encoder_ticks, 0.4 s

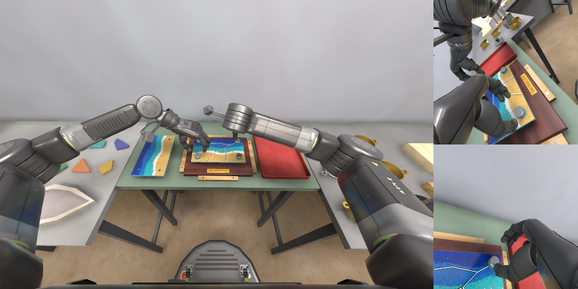R joints 74 24 -74 104 28 -104 92, 535 -90 105, 16 -2 -99, 89 -43 15, 42, tips 15 18 125, 24 75 126, 6 75 125, -10 40 66, -21 39 60. L joints 77 43 -77 98 107 -60 -45, 453 79 97, 4 -12 -99, 2 99 -12, 42, tips 15 -18 125, 24 -75 126, 6 -75 125, -10 -40 66, -21 -39 60. Torso joints 300. Base. Head 0 46. Camera 91 1 528, 66 0 -75, 0 -100 0
2886,2324,1201,3233,2370,864,3097,42,15,18,125,24,75,126,6,75,125,-10,40,66,-21,39,60,2928,2541,1177,3167,3268,1368,1533,42,15,-18,125,24,-75,126,6,-75,125,-10,-40,66,-21,-39,60,300,0,0,2048,2048,2573

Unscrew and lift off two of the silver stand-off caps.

2934,2220,1146,3031,2531,748,3353,42,15,19,124,24,75,126,6,75,125,-10,40,66,-21,39,59,2943,2436,1152,3028,3320,1187,1307,42,15,-19,124,24,-75,126,6,-75,125,-10,-40,66,-21,-39,60,300,0,0,2048,2048,2573
